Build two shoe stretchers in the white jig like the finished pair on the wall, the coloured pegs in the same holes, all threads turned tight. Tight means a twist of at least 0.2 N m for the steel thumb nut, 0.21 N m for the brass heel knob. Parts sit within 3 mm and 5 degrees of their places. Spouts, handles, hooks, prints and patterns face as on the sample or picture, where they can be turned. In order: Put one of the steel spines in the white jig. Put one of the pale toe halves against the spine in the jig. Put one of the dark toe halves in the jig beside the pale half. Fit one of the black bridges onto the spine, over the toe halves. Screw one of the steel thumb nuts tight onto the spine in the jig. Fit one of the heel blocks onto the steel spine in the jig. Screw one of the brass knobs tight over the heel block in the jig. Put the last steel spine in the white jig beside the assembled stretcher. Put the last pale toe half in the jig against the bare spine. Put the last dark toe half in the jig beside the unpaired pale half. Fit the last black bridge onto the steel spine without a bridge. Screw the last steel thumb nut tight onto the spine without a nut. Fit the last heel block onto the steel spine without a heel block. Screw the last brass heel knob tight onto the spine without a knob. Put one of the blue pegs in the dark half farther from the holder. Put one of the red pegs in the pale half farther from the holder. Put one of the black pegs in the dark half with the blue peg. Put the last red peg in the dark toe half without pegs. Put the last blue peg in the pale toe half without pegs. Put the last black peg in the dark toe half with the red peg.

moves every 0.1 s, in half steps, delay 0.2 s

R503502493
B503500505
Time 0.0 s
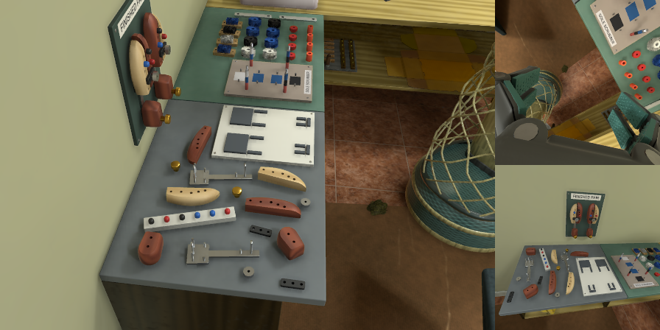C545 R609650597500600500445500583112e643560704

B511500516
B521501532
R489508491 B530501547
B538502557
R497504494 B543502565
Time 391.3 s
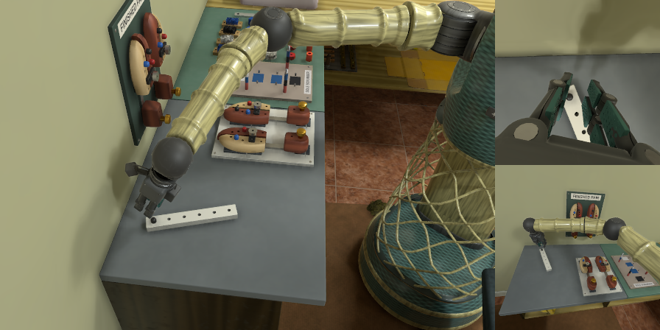C545 R444714430462591519544499590028e523645524

hold
hold
R502504498
R500510498
R500518498
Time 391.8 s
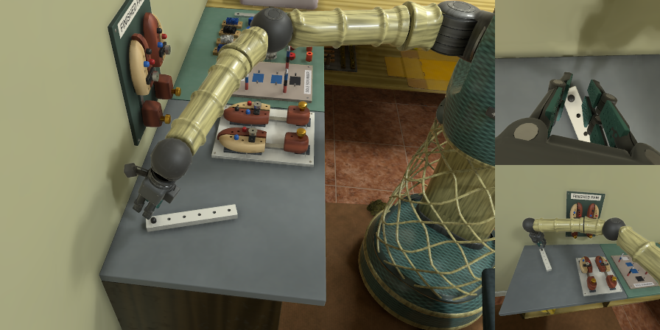C545 R444715430462590519544500590028e523645524

R500524498
R500528498
R502526500e500520500
R504520501
R504514501
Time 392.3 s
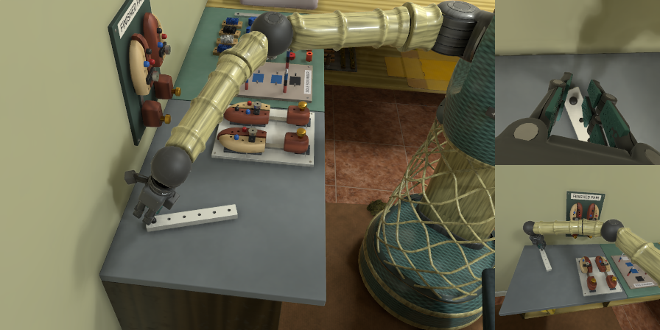C545 R443721430462590519544499590028e524647523

R502506498
hold
hold
R502500500500502502472
hold
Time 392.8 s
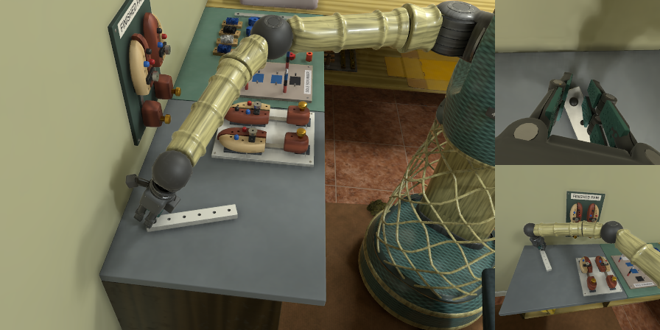C545 R443723429462590519544500590028e524650522

R502500502500500500500
hold
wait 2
R504496499
R504488499
R502476500
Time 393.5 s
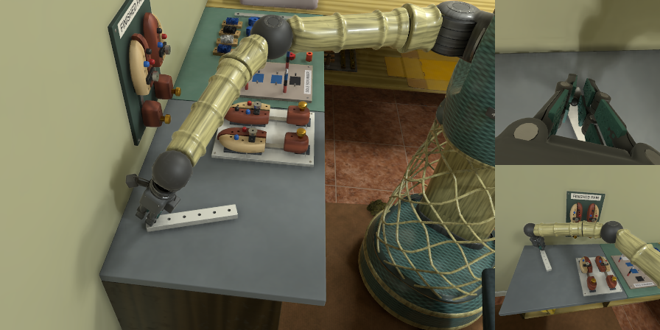C545 R443723430462590519544500590014e524649522

R502466500
R507460505
R512458513
R516458523e497486536
R522460535e496490550
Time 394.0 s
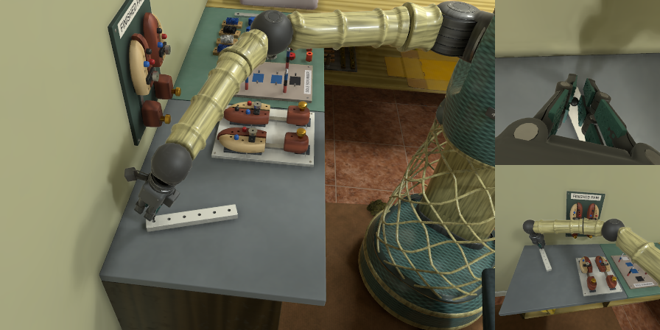C545 R444716430461590519544500590014e523645525

R531462549e497486567
R539464561e499484579
R547470574e502488594
R555480584e506496605
R562492598500502498500
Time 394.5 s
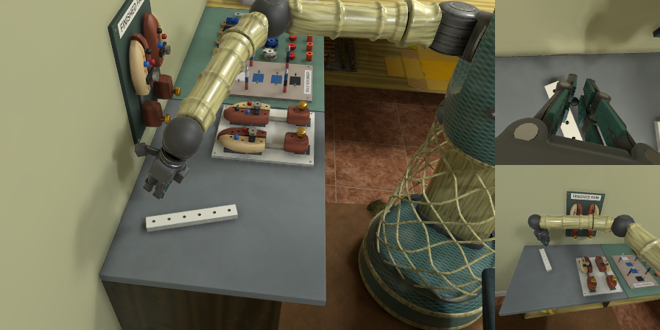C545 R452705443461590519544501590014e523641545

R567500607
R571502614e525508629
R573502614e532516629
R572504612e537522623
R571506608
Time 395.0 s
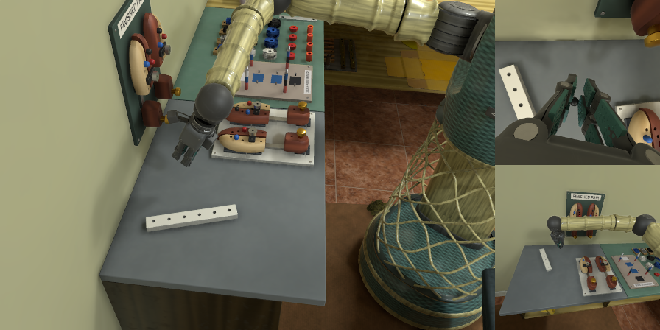C545 R468704471461590518544501590014e528642578

R566508601
R561508592
R552508578
R544508566
R535508552
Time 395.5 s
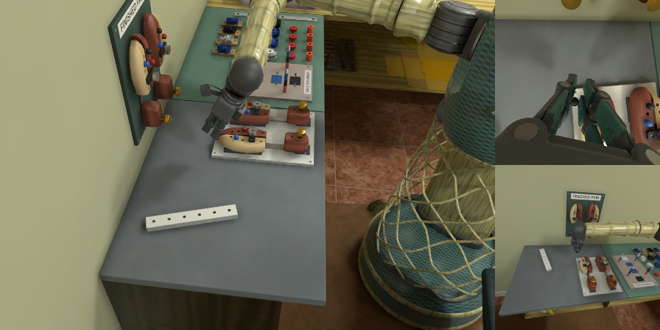C545 R485705498461590519544501590014e540647605

R526508542
R519506528
R511504516
R507502505
R504502501
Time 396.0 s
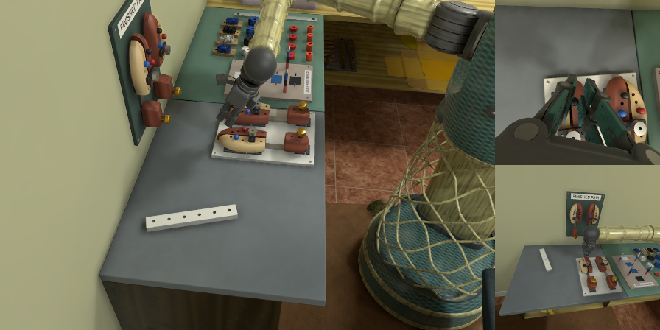C545 R492707509461590519545500589014e546649614

hold
hold
hold
R502502500
R502506500
R502508500500500498500
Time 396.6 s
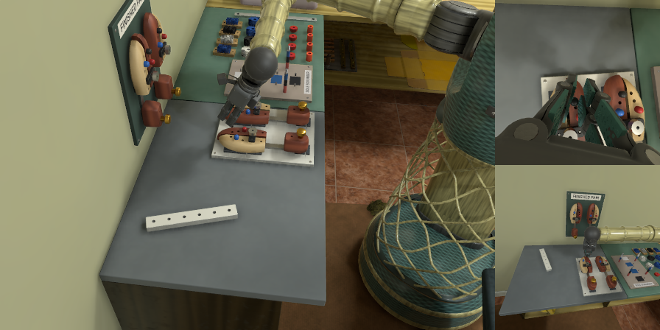C545 R493707510462590519545500589014e546650615

R502510500
R502510500
R502512500
R504512499
R504512499
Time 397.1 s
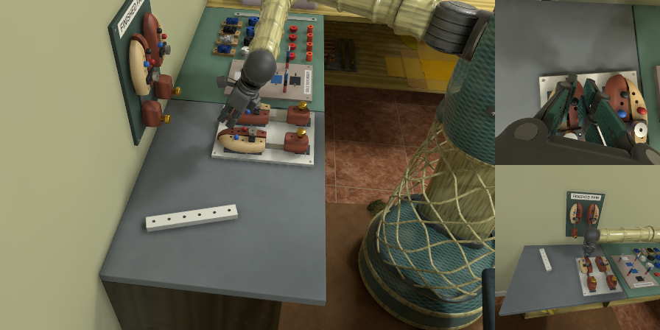C545 R492710510463591519545499589014e546650614

R502510498
R502510500
R502508500
R502506500
hold
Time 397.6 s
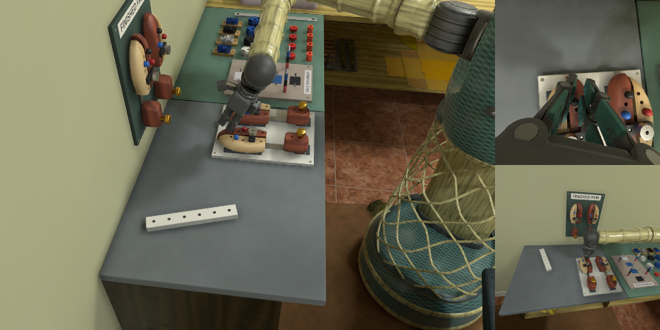C545 R493713510463591519545500589014e546650614

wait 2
R502506500
R500512500
R500516502
R500520502
R500522502
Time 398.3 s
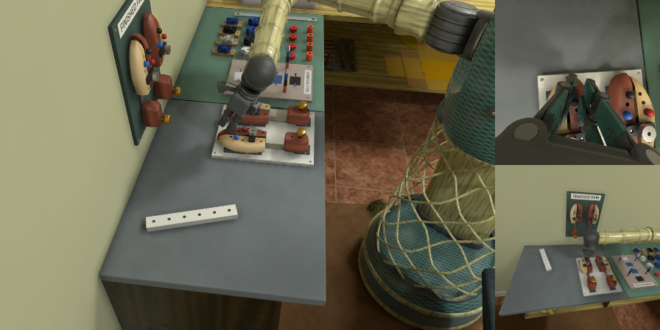C545 R493714510463591519545500589014e546650614

R500522502
R498522502
R498524502
hold
hold
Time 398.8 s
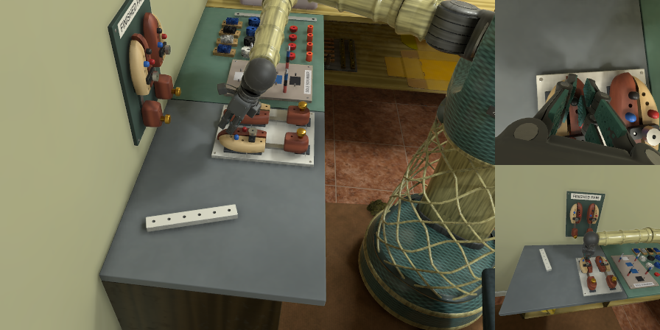C545 R493715510462591519545500589014e546650614

R500520502
R500516502
R502512500
R502506500
R502502498
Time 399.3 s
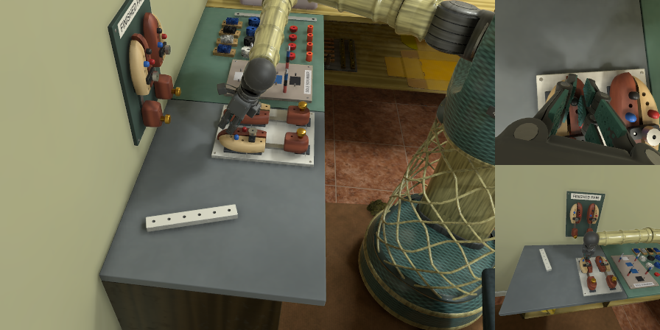C545 R493715510462591519545500589014e546650614

R504500499
hold
R504500499500500500510
R504500499500500500506
hold
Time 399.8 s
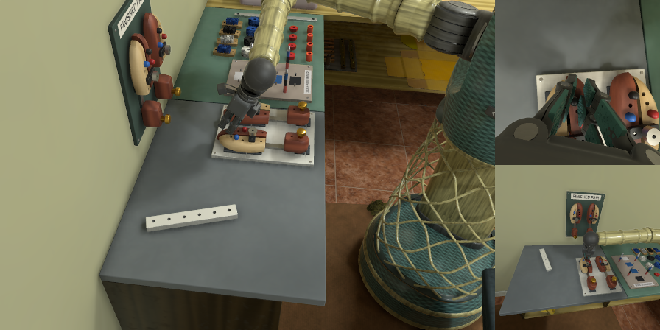C545 R493715510462591519545500589014e546650614

hold
hold
hold
R502496500
R502488500
R502474500
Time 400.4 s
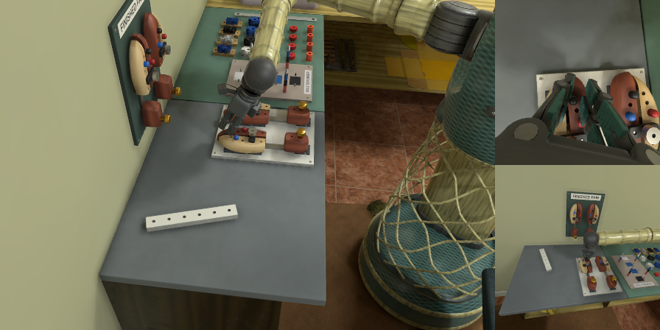C545 R493715510463591519545500589020e546650614

R502462500
R506452501498500498500
R511446504497500493540
R514442511496500489540
R515442515493500486540
